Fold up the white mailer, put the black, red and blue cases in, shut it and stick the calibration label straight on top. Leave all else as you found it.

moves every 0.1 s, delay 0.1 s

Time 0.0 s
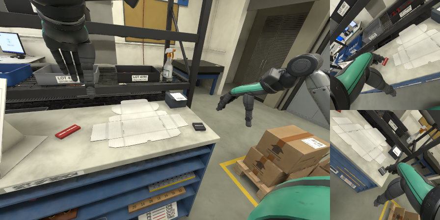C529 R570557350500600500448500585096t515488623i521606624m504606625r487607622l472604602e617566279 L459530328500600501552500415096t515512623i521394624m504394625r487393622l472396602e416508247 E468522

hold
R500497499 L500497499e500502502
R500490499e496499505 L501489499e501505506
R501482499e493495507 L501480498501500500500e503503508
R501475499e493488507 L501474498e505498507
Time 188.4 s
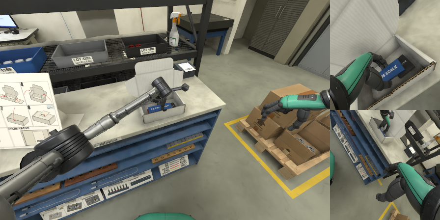C545 R609595329501600501423500564070t515504624i524589626m506589625r490540566l479539560e622574237 L497620376499600501522501403042t514485624i524428625m506429625r490457556l478458551e441578292 E500542

Lt500502500i500497500m500497500
Lt501507500i500491500m500490500r500500503l500501503
Lt501505500i500491500r500501503
Lt501502500r500502507l501502506
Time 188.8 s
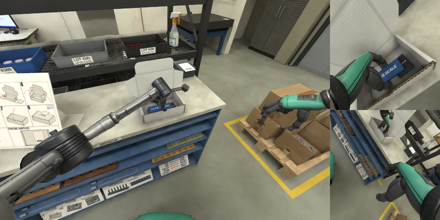C545 R609595328501600501423500564070t515504624i524589626m506589625r490540566l479539560e622574237 L497621376499600501522501403051t514488624i524422625m506423625r490458556l478459551e441578292 E500542

Lr500501504
Lt500499500m500499500r500500504l500500503
L500499500r500500502l500500502
L500498500r500500502
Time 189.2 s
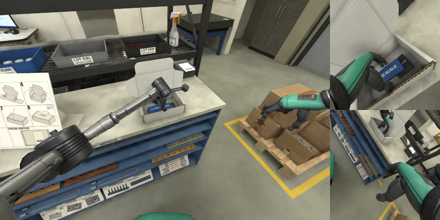C545 R609595329501600501423500564070t515504624i524589626m506589625r490540566l479539560e622574237 L497621376499600501522501403059t515491624i524416625m506417625r490459563l478460557e441578292 E500542

L500497499r500500502
L500491499l501500501
L500482499r500501501
L500469498
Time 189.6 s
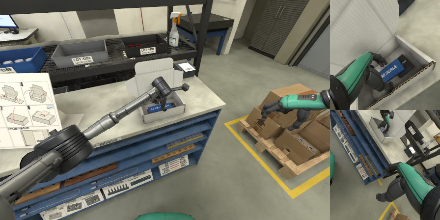C545 R609595328501600501423500564070t515504624i524589626m506589625r490540566l479539560e622574237 L497619375499600501522501403059t515490624i524416625m506416625r490459565l478461559e441578292 E500542

L500459497
L495457492501500498500
L484464482502500496500e473498496
L471476473503500493500e457507486
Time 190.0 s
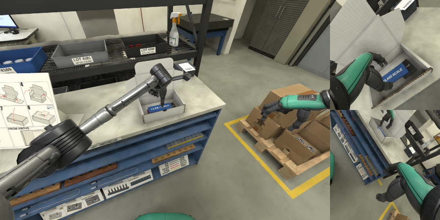C545 R609595328500600501423500564070t515504624i524589626m506589625r490540566l479539560e622574237 L497605374500600502522502403059t515490624i524416625m506416625r490460566l479461559e439575294 E500542

L463488467504500491500
L460496465504499490500
L460499465504499489500
L464499469503500490500
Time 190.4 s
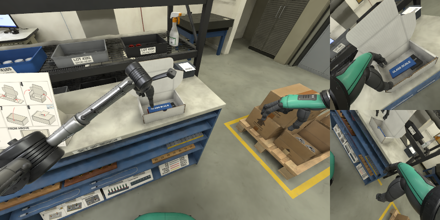C545 R609595328500600501423500564070t515504624i524589626m506589625r490540566l479539560e622574237 L485598362511599508523505403059t515490624i524416625m506416625r490460566l479461559e420579285 E500542

L471500474502501492500
L481500482501500495500
L491501491
L498500498
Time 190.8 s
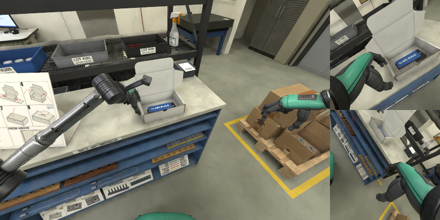C545 R609595328500600501423500564070t515504624i524589626m506589625r490540566l479539560e622574237 L474597353521597512523507403059t515490624i524416625m506416625r490460566l479461559e405581272 E500542

L500500501500500500500
hold
hold
B501499500
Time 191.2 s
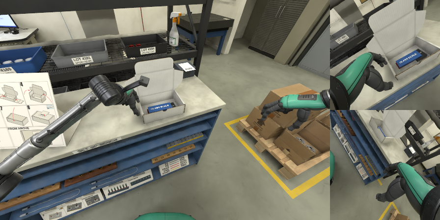C545 R609595328501600501423500564070t515504624i524589626m506589625r490540566l479539560e622574236 L472598351522597512524506403059t515490624i524416625m506416625r490460566l479461559e404581271 E500542

B506492500
B514480501
B523468502
B529461502
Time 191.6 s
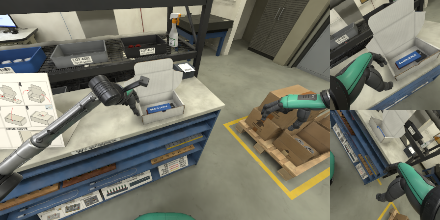C544 R609594329501600502423500564070t515504624i524589626m506589625r490540566l479539560e624574238 L473597352523597512524507403059t515490624i524416625m506416625r490460566l479461559e406581272 E500542

B530460502
B526465502
B517477501
hold
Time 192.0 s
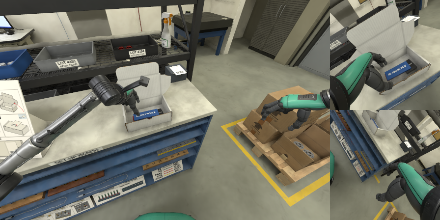C545 R608596328500600501423500564070t515504624i524589626m506589625r490540566l479539560e620573235 L472598351522597512524506403059t515490624i524416625m506416625r490460566l479461559e402581270 E500542

hold
hold
hold
hold
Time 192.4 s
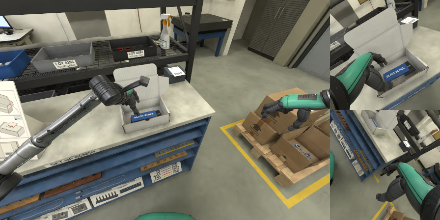C545 R609595329501600501423500564070t515504624i524589626m506589625r490540566l479539560e623574237 L473597352523597512524507403059t515490624i524416625m506416625r490460566l479461559e405581272 E500542

hold
hold
hold
hold
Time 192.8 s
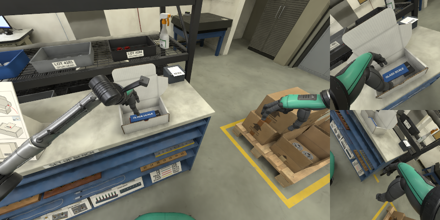C545 R609595328500600501423500564070t515504624i524589626m506589625r490540566l479539560e621573236 L472598351522597512524506403059t515490624i524416625m506416625r490460566l479461559e404581271 E500542

hold
R490500507499502502500t500502500i500499500m500498500 L501499498497504501500t500498500i500502500m500501500
R479500514499504504500t500507500i500494500m500493500 L501498496493509502500t500492500i500508500m500507500
R466500521498505505500t500512500i500489500m500488500 L499497495491513502500t500498500i500501500m500501500
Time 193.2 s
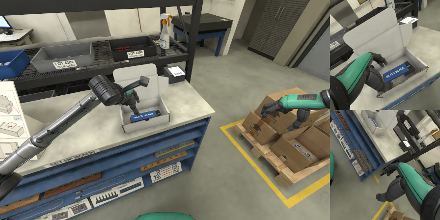C545 R609595329500600501423500564070t515504624i524589626m506589625r490540566l479539560e622574237 L473598351522597512524506403059t515490624i524416625m506416625r490460566l479461559e404581271 E500542

R458500525498506506500t500511500i500489500m500488500 L498498494490514502500t500489499i499505500m500505499r500500499l500500499
R453500527498507508500t500510500i500490500m500495500 L499498493489514502500t500499500i500502500m500502500r500500501l500500501
R453500528498508508500t500503500i500495500m500495500 L500497493489514502500t500496500i500505500m500504500r500500501l500500501
R453500528498508508500t500502500i500497500 L502498495489514502500i500504500m500504501
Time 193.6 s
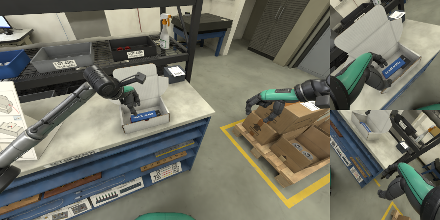C545 R592595338491600498430496571044t515517624i524577626m506576625r490540566l479539560e619575246 L472597348519598493504492400044t515481624i524423625m506422625r490460565l479461559e404578274 E500542

R453500528498508508500t500501500i500498500m500498500l500500499 L503502498489514503500t500495500m500502500
R452500527498508508500t500509499i499495499m500496499r500500498l500500498 L508510506489513505500t501481496i499509498m500509498r500500497l500500498
R453500528499508508500t500501500i500499500m500499500r500500501l500500499 L512517515490511507500t500498500i500502500m500502500r500500499l501500500
R453500528499508508500t500499500i500501500m500501500r500500501 L515520519491507508500t500505501i500498501
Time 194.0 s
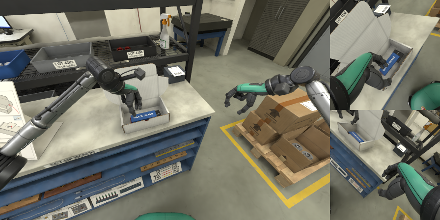C545 R573595349481598495438491578036t515521624i524572625m506573625r490540565l479539559e612580257 L473598347512596475486477404032t515475624i523428625m506427625r490460566l478461559e407576279 E500542

R453501528498508508500l500500501 L513518519494504507500m500497501r500500501l500500501
R453500528498508508500t500499500 L508511511497502504500i500498500r500500501
R452500527498508508500 L503504504
R452500527498508508500
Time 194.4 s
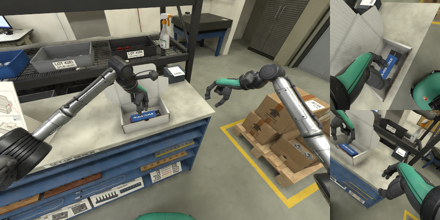C545 R554595361469595495448488585038t515520624i524573625m506574625r490540566l478539559e602583268 L478605353501594465482466408037t515479625i523427626m506427625r490460566l479461560e417574287 E500542

R452500527498508508500
R454500529499508508500
R456501531499507507500
R461503537500506506500
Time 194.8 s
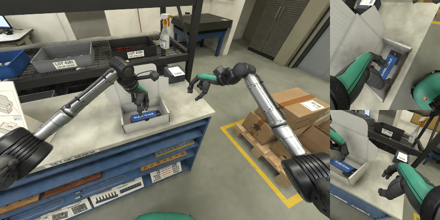C545 R535595372459591495459486590038t515520624i524573625m506574625r490540566l478539560e590584278 L478605353501594465482466408038t515480625i523427625m506427625r490460566l478461560e418574287 E500542

R466503541501505505500
R471503540502505504500
R473503535502504503500
R470504519
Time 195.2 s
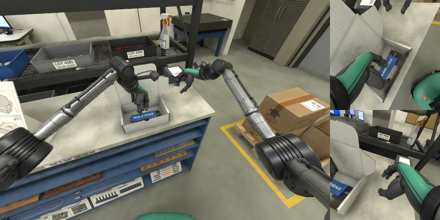C545 R520595388452588498466483593038t515520624i524573625m506574625r490540566l478539560e576579288 L478605353501594465482466408038t515480625i523427625m506427625r490460566l478461560e417574287 E500542

R466504503
R467504493501501500500
R472502492
R484501495
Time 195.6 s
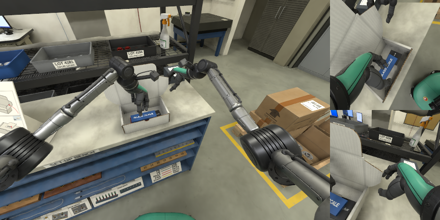C545 R508597392450587500468482593038t515520624i524573625m506574625r490540566l478539560e567578291 L478605353501594465482466408038t515480625i523427625m506427625r490460566l478461560e417574287 E500542

R493501498
hold
hold
hold
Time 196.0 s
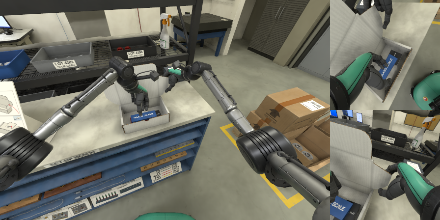C545 R503597390450587500469482593038t515520624i524573625m506574625r490540566l478539560e566579291 L478605353501594465482466408038t515480625i523427625m506427625r490460566l478461560e417574287 E500542

L498507504
L497514508500499500500
L497518510
L498516509499499500500
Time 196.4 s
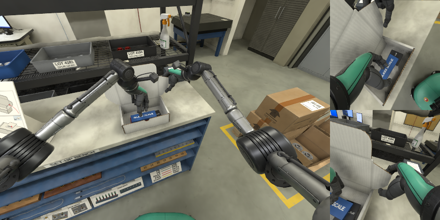C545 R503597391450587500469482593038t515520624i524573625m506574625r490540566l478539560e566579291 L477608355501594465482466408038t515480625i523427625m506427625r490460566l478461560e418575287 E500542

L498515507498499500500
L498513506498499500500
L499508503498500501500
hold
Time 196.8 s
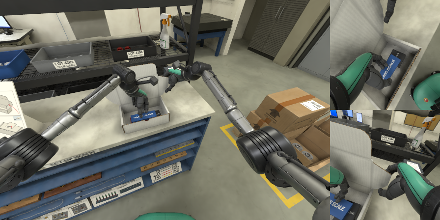C545 R504597391450587500469482593038t515520624i524573625m506574625r490540566l478539560e566579291 L476614358502593463483464408038t515480625i523427625m506427625r490460566l478461560e420576287 E500542

hold
hold
L500502500
L500504501498500500500
L500506502492500501500i501499500
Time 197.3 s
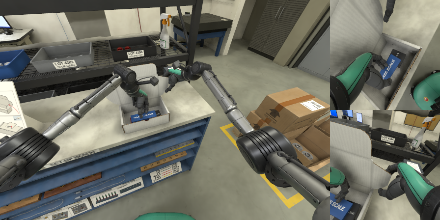C545 R504597391450587500469482593038t515520624i524573625m506574625r490540566l478539560e566579291 L476615358501593462483463409038t515480625i523427625m506427625r490460566l478461560e421576288 E500542

L500506502487500502500
L500506503485500503500i501497501m500498501
L500506503484500503500m500497502
R500500501 L500506502484500503500i501495502m500495502l501500500
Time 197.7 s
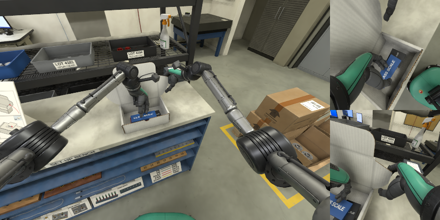C545 R503597391450587501469481593038t515520624i524573625m506574625r490540566l478539560e566579291 L476615360499587451484451414035t515480625i524430624m506430624r490460566l478461560e427573293 E500542

L500507501486500503500i501494502
L499507500490501502500i501493502m500493503
Li500491501m500492503
Lm501491503
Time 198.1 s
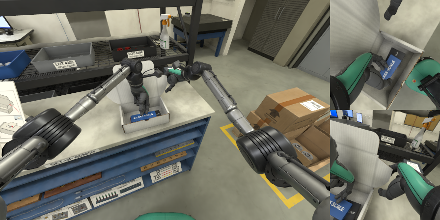C545 R504597391450587501469481593038t515520624i524573625m506574625r490540566l478539560e565579292 L477614360497579438487439422034t515480625i524431625m506431624r490460566l479461560e435568298 E500542

Li501490501m501490503l500501499
Li501490501
Li501489501m501489503
L499508500m501488503
R503501498 Li501488501m501487503
R509502491500499500500e517507493 Li501488501
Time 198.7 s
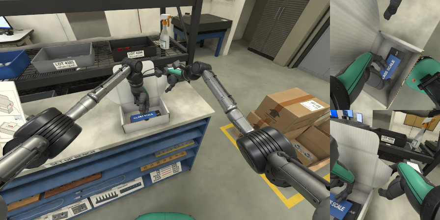C545 R504597391450587501469481593038t515520624i524573625m506574625r490540566l478539560e566579292 L477614360497578438487438422035t515480625i524430625m506430624r490460566l479461559e435568298 E500542

R512502483e522512487 Li501487501m501486504l500500501
R509503477500499500500
R499502475 Li501487501m501485504
R490502475 Li501486501
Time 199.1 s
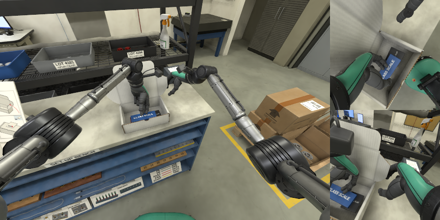C545 R507597383451587501468481593040t515520624i524577626m506574625r490540566l478539560e572583287 L477614360496578438487438423036t515480625i523429625m506430624r490460566l479461560e435568298 E500542

R482502478i500495499 Lm501484504l500499500
R477502482i500494499 Lm502483504
R473502489i500494499 Li502485501
R470502495i501496500e489499504 Lm502482504
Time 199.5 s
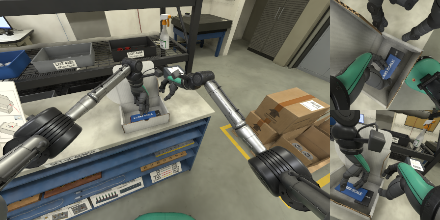C545 R502597375451587501468481593038t515520624i523574625m506574625r490540566l478539560e574588283 L476614360496578438487438423036t515480625i523428625m506429625r490460566l479461560e435568298 E500542

R471501504i501498500e488493509
R476501513e488488514 Li502485501m502482503
R484500516i501502500e491488513 Lm502481503
R491501511i500503501 Lm501481503
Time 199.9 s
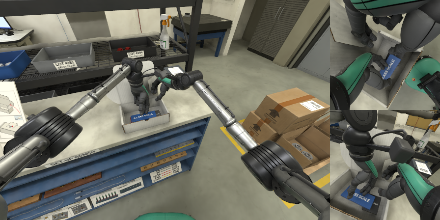C545 R491598375451587500468481593035t515520624i524570625m505570625r490540566l478539560e569586285 L476614360496578437486438423037t515480625i524427625m507429625r490460566l479461560e435567298 E500542

R502501502m501504501 Ll500501500
R512501492m501505501 Lm501480503
R522501491i500501500m501505501 L499508500501500499500i501485501
R530502498m501504501 L499506498507500498500m501480503
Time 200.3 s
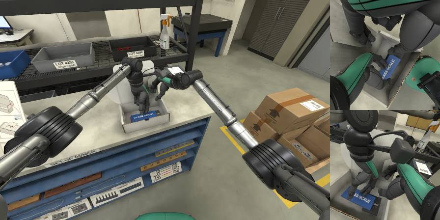C545 R492597374450587501467481593037t515520624i524573626m506573625r490540566l478539560e571585286 L477614360496578437486437423037t515480625i524427625m506428625r490460566l479461560e436567298 E500542

R533502508m500501500 L499503496513500497500m501480503
R530502514m500499500 L498501494516500496500l501499500
R522501513 L498493489515500496500m501485501
R511500508 L497479480513499495500i501495500m500490501
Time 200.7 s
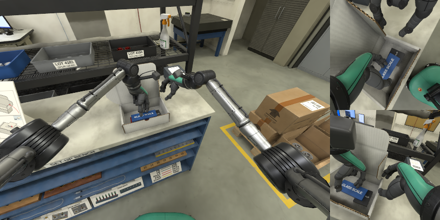C545 R503597375450587500467481593038t515520624i524573626m507575626r490540566l478539560e577585283 L476613359499587451484452414045t515480625i524419626m507420627r490460566l479461560e426573292 E500542

R503500502 L493467472511498494500i500506500m500497500
L483462467510496493500i499512500m499513499
L471469468509494492500i499511499m499515498
L462481474510490491500m499512498
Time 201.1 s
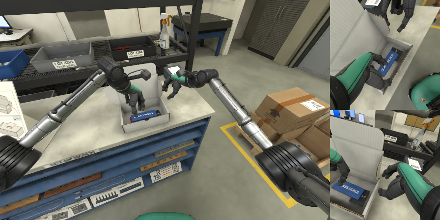C545 R506597377450587500467481593038t515520624i524573626m507574626r490540566l478539560e578585283 L474602349507594467483469406048t515480625i524420626m507414627r490460566l479461560e412576282 E500542

R503500494499499498500 L458491479510488491500e453495451
R508498483498496495500 L457496482510487491500i500501500m500502499
R513496471496493492500 L457497484510487492500
R514494462495490489500 L458498485511487492500
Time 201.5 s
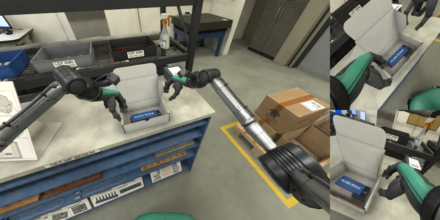C545 R508597374453588498465483592038t515520624i524573626m507574626r490540566l478539560e580585282 L459597341522596484495485401039t515480625i524426625m506426625r490460566l479461560e394574263 E500542

R506494462494488487500 L458498490512487492500
R492496470494486486500 L458500497512487493500e470452453
R479497479494485486500 L460501504512488494500e477444465
R473498486495486487500 L466502510511489494500e488465475
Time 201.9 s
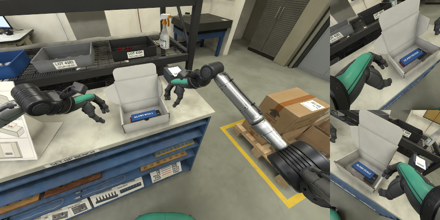C545 R509596359472595485447498585038t515520624i524573626m507574626r490540566l478539560e585582283 L440596339534594508515503401038t515480625i524427625m506426625r490460566l479461560e379561242 E500542

R472498489496487488500 L471503515510491494500e498495483
R473500490496488488500 L475504525508491496500e502509499
R473500490496488488500 L479504534507493497500e507523512
R468505494496488487500e468478520 L487503541505495498500
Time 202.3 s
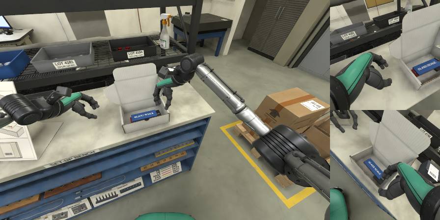C545 R500596354490597476435512575038t515520624i524573626m507574626r490540566l478539560e576577290 L430597345539589523526513404038t515480625i524427625m506426625r490460566l479461560e376554235 E500542

R462514498497488485500e459476519 L495505542503496498500
R463520503498490486500 L509504537
R469521506499493488500 L523504527501499500500
R481515505500497493500 L531504517
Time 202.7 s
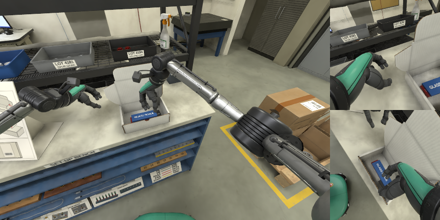C545 R486601353515595472428531562038t515520624i524573626m507574626r490540566l478539560e561568297 L429598362540587529532517407038t515480625i524427625m506426625r490460566l479461560e383568245 E500542

R492507502501499497500 L531502511
L522501507
hold
hold
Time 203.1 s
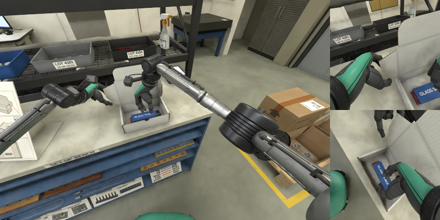C545 R482604354521594472428534561038t515520624i524573626m507574626r490540566l478539560e552565298 L438599366539587530532517407038t515480625i524427625m506426625r490460566l479461560e390577253 E500542

hold
L500499499501500500500
hold
hold
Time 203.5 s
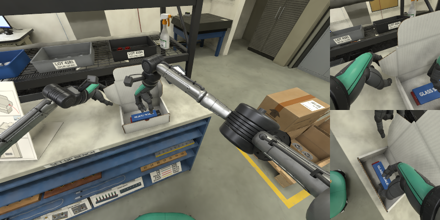C545 R483604354520594472429534561038t515520624i524573626m507574626r490540566l478539560e553566298 L439599367539587530532518407038t515480625i524427625m506426625r490460566l479461560e390577253 E500542

R498506505
R495513509e492495501 L500500500
R494516511e490491503
R496515511499500500500e490489503
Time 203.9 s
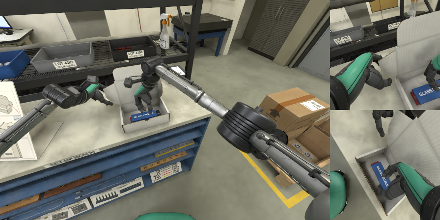C545 R481607356520594472428534561038t515520624i524573626m507574626r490540566l478539560e551565298 L439599367539587530532518407038t515480625i524427625m506426625r490460566l479461560e390577253 E500542

R497514509498500499500e486489501
R498512507e486490502
R498507504500501499500e491494501
Re497498501
